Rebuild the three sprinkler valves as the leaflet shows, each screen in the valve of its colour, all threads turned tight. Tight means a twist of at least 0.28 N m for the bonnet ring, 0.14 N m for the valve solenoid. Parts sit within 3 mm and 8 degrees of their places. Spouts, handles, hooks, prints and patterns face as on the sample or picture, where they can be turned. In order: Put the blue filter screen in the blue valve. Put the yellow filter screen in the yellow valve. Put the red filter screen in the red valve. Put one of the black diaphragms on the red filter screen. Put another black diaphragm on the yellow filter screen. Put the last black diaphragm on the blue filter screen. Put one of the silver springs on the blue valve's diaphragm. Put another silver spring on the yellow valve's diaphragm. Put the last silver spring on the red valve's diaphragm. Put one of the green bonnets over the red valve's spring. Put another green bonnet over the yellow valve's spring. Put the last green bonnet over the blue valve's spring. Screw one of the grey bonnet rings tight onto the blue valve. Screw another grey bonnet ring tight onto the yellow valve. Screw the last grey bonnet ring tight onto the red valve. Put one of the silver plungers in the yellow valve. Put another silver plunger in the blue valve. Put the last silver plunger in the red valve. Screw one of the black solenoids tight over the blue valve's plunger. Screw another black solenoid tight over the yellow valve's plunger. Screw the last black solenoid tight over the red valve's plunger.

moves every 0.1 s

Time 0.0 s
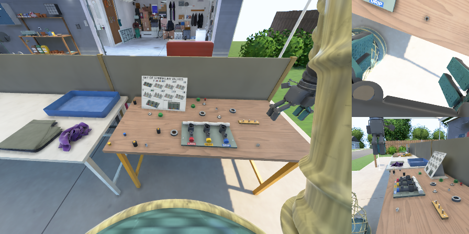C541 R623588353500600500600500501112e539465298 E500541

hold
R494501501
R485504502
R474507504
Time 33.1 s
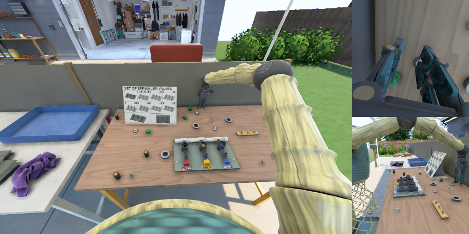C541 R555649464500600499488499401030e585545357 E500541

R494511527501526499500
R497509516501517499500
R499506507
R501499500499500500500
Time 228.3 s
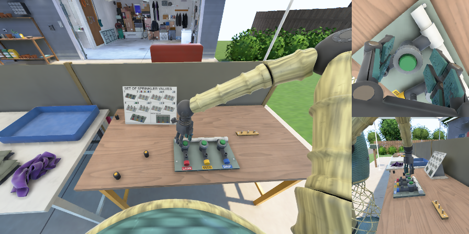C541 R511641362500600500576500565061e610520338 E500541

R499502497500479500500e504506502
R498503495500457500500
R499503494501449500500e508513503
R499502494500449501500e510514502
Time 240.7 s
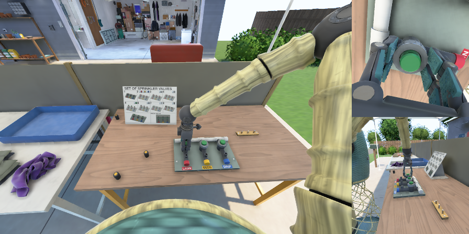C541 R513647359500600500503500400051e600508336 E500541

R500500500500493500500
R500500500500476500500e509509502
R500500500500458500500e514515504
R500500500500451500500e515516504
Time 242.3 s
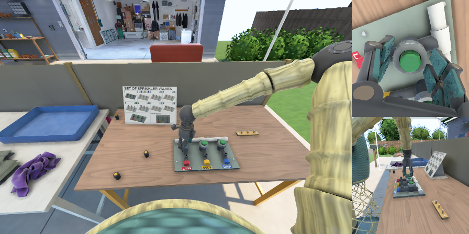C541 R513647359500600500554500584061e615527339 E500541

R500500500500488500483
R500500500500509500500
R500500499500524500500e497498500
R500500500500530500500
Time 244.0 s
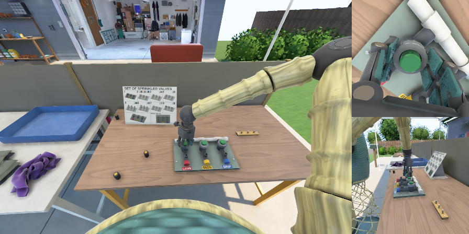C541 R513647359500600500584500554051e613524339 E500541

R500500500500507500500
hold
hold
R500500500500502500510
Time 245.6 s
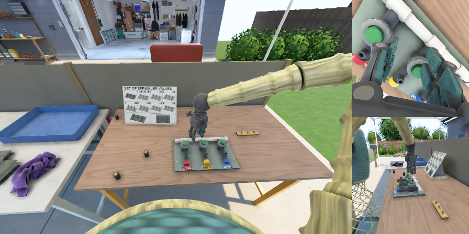C541 R532635367500600500587500548037e631523325 E500541

R548504519e533513478
R548504520e530513479
R549504520e527513479
R549504520e525513479
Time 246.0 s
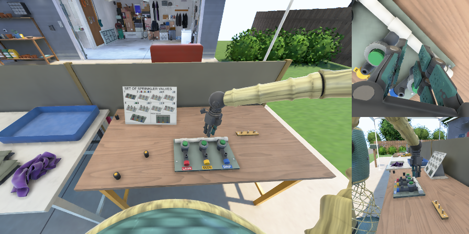C541 R551637374500600500587501548023e645529315 E500541

R548504520e523513480
R548504520e520513482
R548505520e519513483
R548505520e517512484
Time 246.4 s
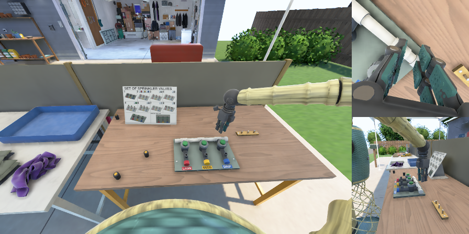C541 R575639384499600500587501548023e655535306 E500541

R548504520e514511486
R548504520e513512487
R548505520e511511489
R548506519e509510491
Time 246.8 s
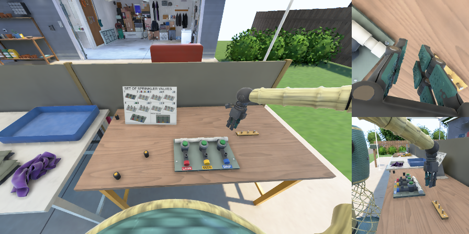C541 R594641392499600500587501548023e661540300 E500541

R546508519e507510494
R542511517e505511497
R532515513e503510500
R521516509
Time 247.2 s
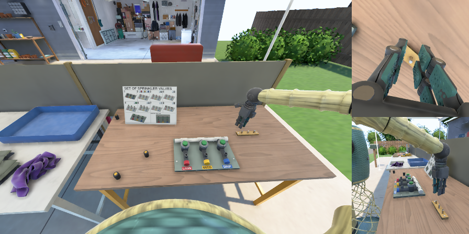C541 R615646400499600500587501548023e664545299 E500541

R510513505
R503509502
R500504500
hold
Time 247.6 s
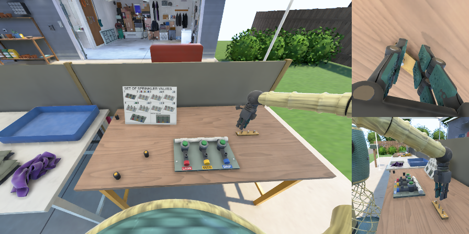C541 R618650402500600500587500548023e663546300 E500541

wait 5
R499499500
hold
hold
hold
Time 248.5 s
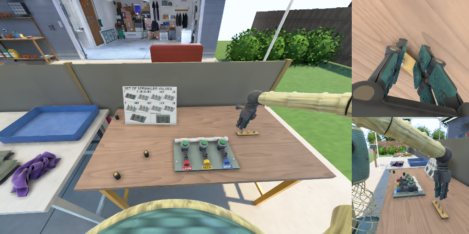C541 R618650402500600500588500548023e663546300 E500541

R499503495
R499506490
R499510491
R499512494
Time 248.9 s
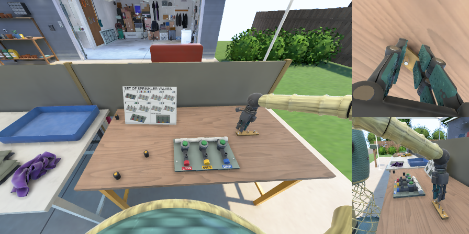C541 R617653399500600500587500548023e664547299 E500541

R499511497
R500507499
R500503500
hold
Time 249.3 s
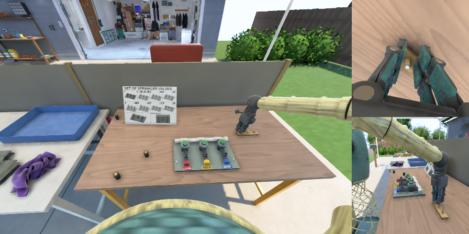C541 R617656398500600500588500548023e664548299 E500541

hold
R500500499500500500484
hold
hold
hold
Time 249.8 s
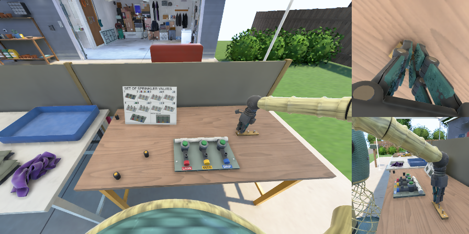C541 R617656398500600500587500548007e664548299 E500541

R499498500
R499490500e502501497
R498481499
R491475494500497500500
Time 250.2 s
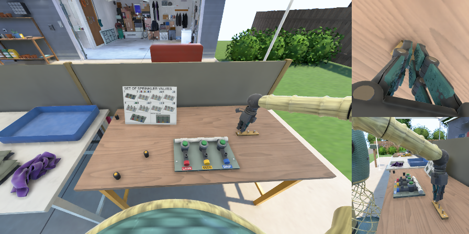C541 R617652398500600500588500548007e665547297 E500541

R481473489500494499500
R468476481500493499500
R460481475499493500500e500491495
R456484473499493500500e499493498
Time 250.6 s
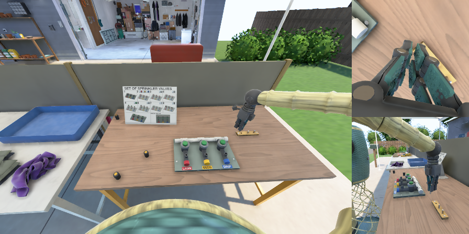C541 R605642390501600500582499557007e665543294 E500541

R456486473500493501500
R455487472499493501500
R455487471499493500500e493488505
R455487472499493500500e492489507
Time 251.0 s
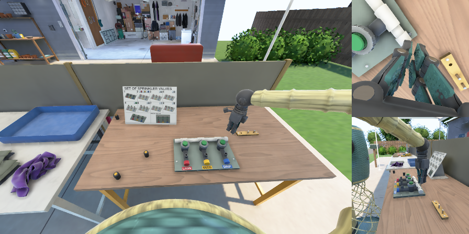C541 R586636378501600500576499565007e663538295 E500541

R455487472499493501500e490488509
R456487472499493501500e488485510
R455487472500493501500e486484512
R455487472500493501500e484484514
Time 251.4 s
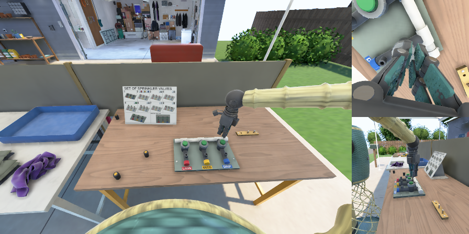C541 R566630365501600500569499573007e658531300 E500541

R456488473499494500500e482483516
R455491473499494500500e478485520
R455497473499493501500
R460510475499493501500
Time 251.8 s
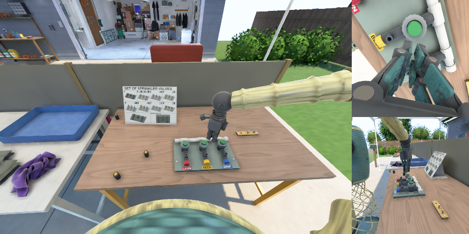C541 R549626355501600500562499578007e649524308 E500541

R467522479499493501500
R479528487499493501500e483507524
R490528494500494501500e493512517
R497520498500496501500
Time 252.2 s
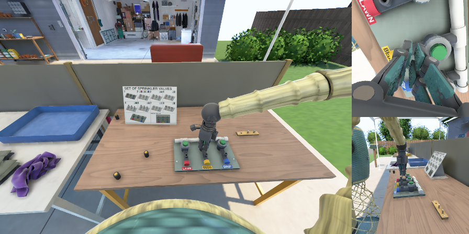C541 R538636347501600500554500584007e640525318 E500541

R499511499
R499505500
hold
hold
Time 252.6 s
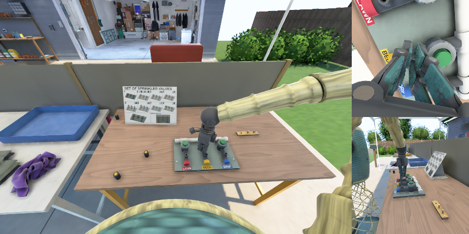C541 R537640347501600500551500586007e640526320 E500541

hold
R501500499
R503501498
R504501498
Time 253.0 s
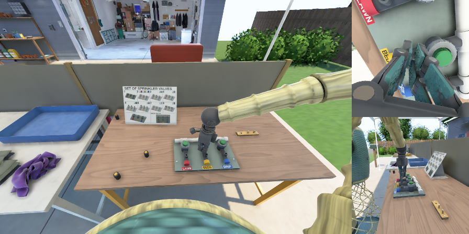C541 R538641347500600500552500586007e640526319 E500541

R505502498
R504503498
R503503498
R502504499
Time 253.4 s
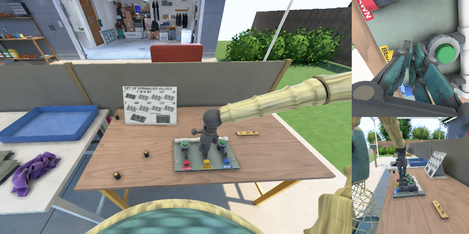C541 R540642346500600500552500586007e642527318 E500541

R501505500
R500506500
R500506500
R500505500
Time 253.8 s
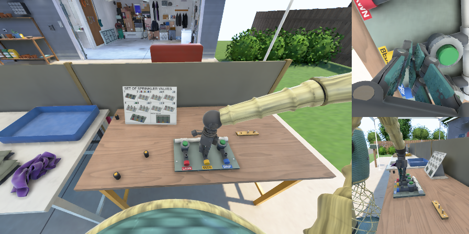C541 R540644346500600500551500586007e641528319 E500541

R500505500e501506502
R500504500
R500503500
hold
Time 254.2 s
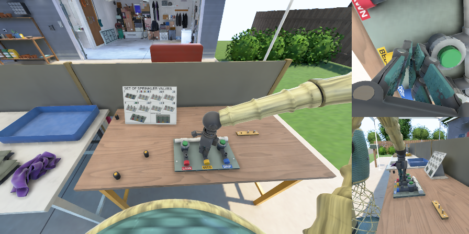C541 R540646346500600500552500586007e641529319 E500541

hold
R500500500500500500511
hold
hold
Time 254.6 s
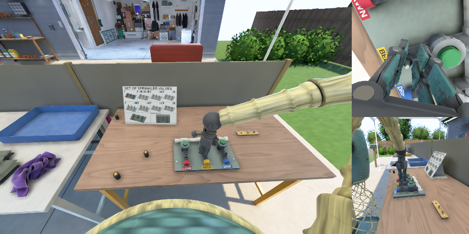C541 R540646346501600500552500586018e641529319 E500541

hold
R499495500
R499486500
R505479502500500500505
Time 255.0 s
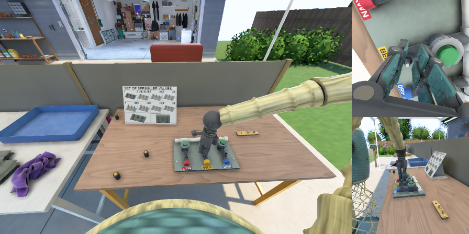C541 R540643346501600500552500586018e642528318 E500541

R515475507500501500500
R527479515e525502473
R538488521500502500500e530512471
R545497524e530516471
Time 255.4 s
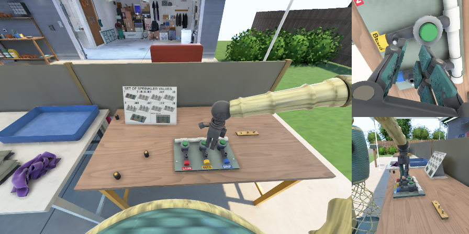C541 R551635352500600500553500585023e652529307 E500541

R546502525500502500500e526516473
R546504525e522516476
R546505525500501499500e519516479
R547505525500502499500e517515480
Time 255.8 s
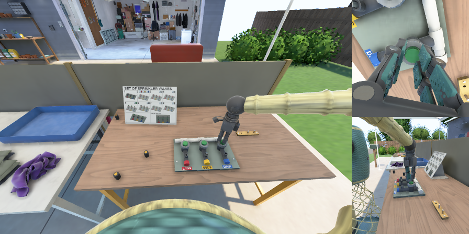C541 R571636363500600499555501584023e662536296 E500541

R547505526501502499500e515514482
R547505526e513513484
R547505525501501499500e510512487
R547505525500502499500e508511490
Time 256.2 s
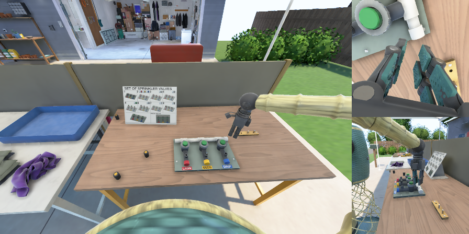C541 R592638374500600500557501582023e668542288 E500541

R546505525500502499500e506510493
R546505526
R546505525501502499500
R547505525
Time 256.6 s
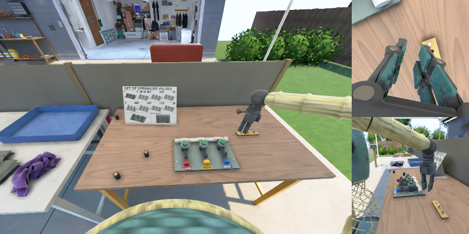C541 R612640385499600500559501581023e671546286 E500541

R547506525500502499500e501507502
R545508525e500508505
R543510524501501499500
R536513520501502499500
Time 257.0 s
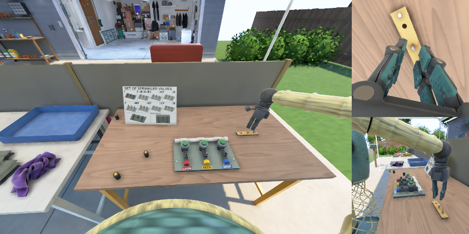C541 R632643395499600499561501579023e671549287 E500541

R526516514
R515516509501501499500
R507511504
R502506501
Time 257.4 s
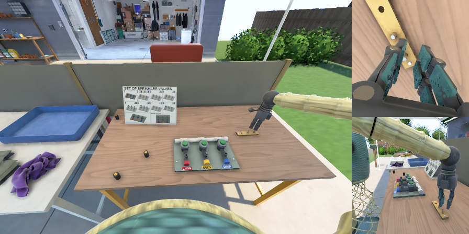C541 R640650399500600500562500578023e670551290 E500541

hold
hold
hold
hold
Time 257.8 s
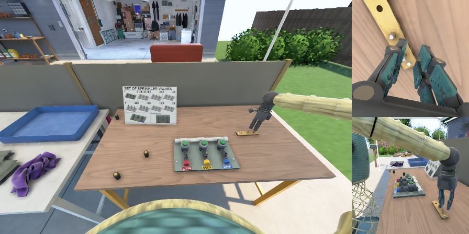C541 R640650400500600500562500578023e670551290 E500541

R498504497
R497508495
R498510495
R498511497e501506501
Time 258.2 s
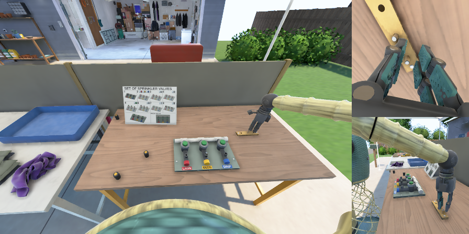C541 R640654398500600500562500578023e670551290 E500541

R499509499
R500506500
R500502500
hold
hold
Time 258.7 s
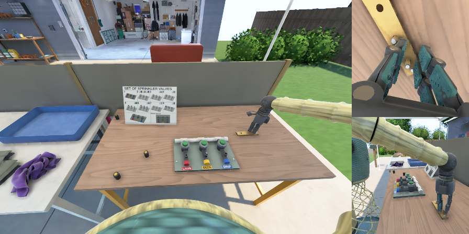C541 R639656398500600500562500578023e670553291 E500541

R499500500500500500484
hold
hold
hold
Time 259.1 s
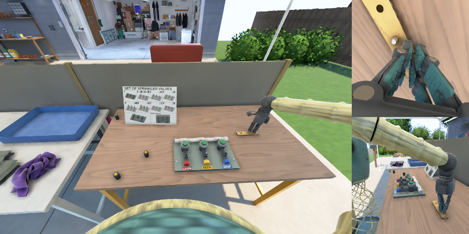C541 R639656398500600500562500578007e670553291 E500541

R500495500
R500486500500500500497
R495478497
R486475491499499500500
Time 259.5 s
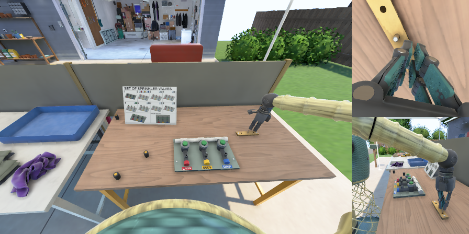C541 R638651397500600500562500578007e670551289 E500541

R476477484499498500500e504496489
R465483477500498500500
R459488472500498500500
R457490471
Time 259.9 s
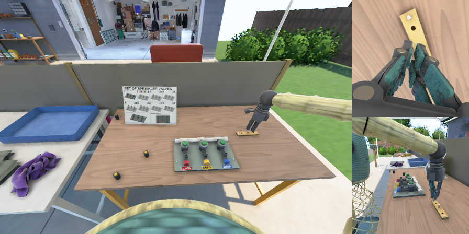C541 R627644390500600500560500580007e672549284 E500541

R457492471499498500500e502498494
R457493471499498501500
R458493472500498501500
R457492472500498501500
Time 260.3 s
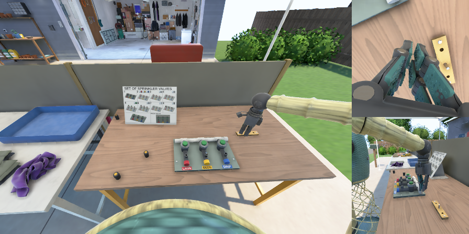C541 R606640376501600500558499582007e673547281 E500541

R456492471499498501500e497493503
R457492471499498500500e496494506
R458493472499498500500
R457493472499498501500
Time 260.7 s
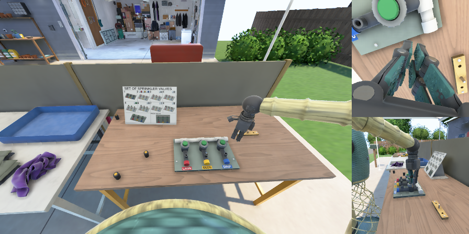C541 R588636363501600500555499583007e671544284 E500541

R457494472499498501500
R459498473500498501500
R465504476500498501500e489492516
R473510482499498501500e491497516
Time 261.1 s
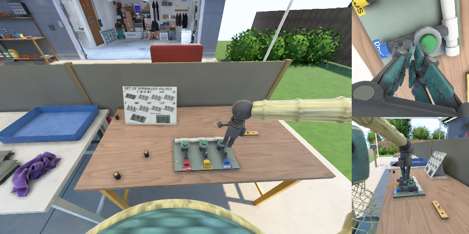C541 R572635353501600501553499585007e666538290 E500541

R484511490e493500513
R492510496
R497506498
R500502499
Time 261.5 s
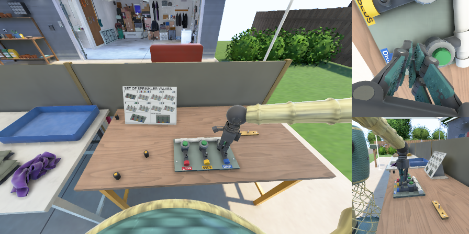C541 R566640348500600500552500586007e664537294 E500541

hold
hold
hold
R501501500
R503502499
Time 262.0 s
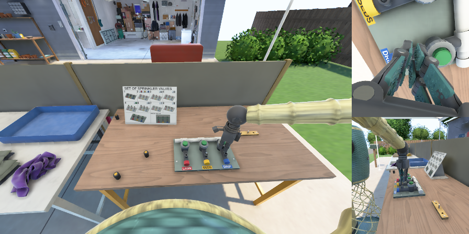C541 R566640348500600500552500586007e664538294 E500541

R504502498
R504502498
R504503498
R503504498
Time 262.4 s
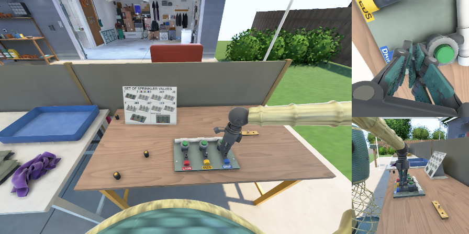C541 R568641348500600499552500586007e665539292 E500541

R502505499
R501505499
R500505500
R499506500
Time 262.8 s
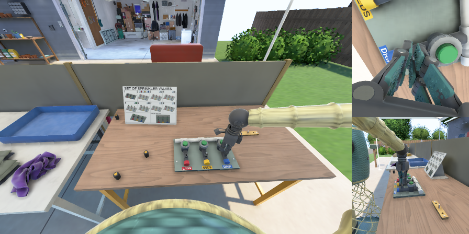C541 R569643347500600500552500586007e666540292 E500541

R499506500
R500506500
R500504500
hold
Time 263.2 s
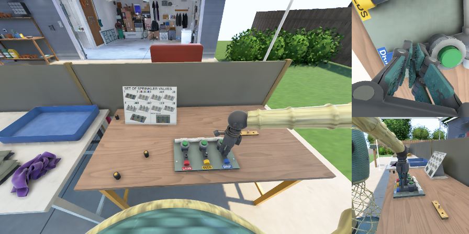C541 R569646347500600499552501586007e665540293 E500541

hold
R500500500501500500511
hold
hold
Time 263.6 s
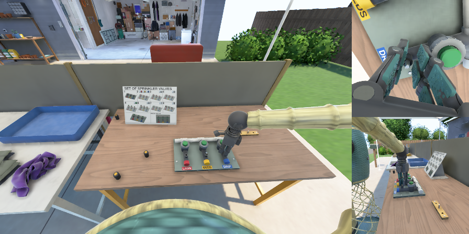C541 R569646347500600500552500586018e665540293 E500541

hold
R499498500
R499491499
R501483501500500500505e502497493
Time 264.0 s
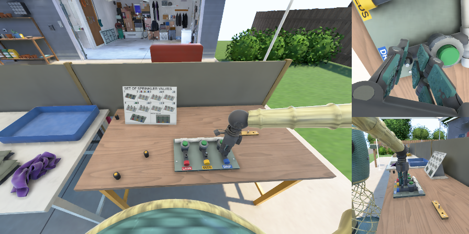C541 R569643347500600500552500586018e666540292 E500541

R508477507e506499487
R517477514e508502484
R527487523e507504486
R535497530e507508489
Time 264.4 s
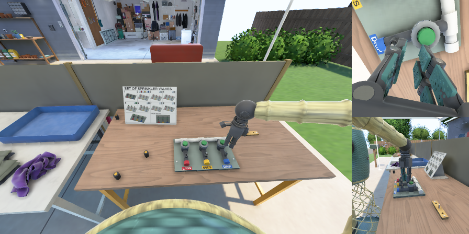C541 R578636355500600500552500586023e669540286 E500541

R538504533e507510491
R539508532500500499500e505510495
R538509532e503509499
R538509533e502506500
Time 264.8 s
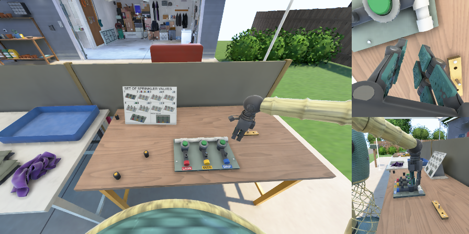C541 R595639369500600500552500586023e671545283 E500541

R538510533e500506503
R538510533e499507506
R538509532
R538509532
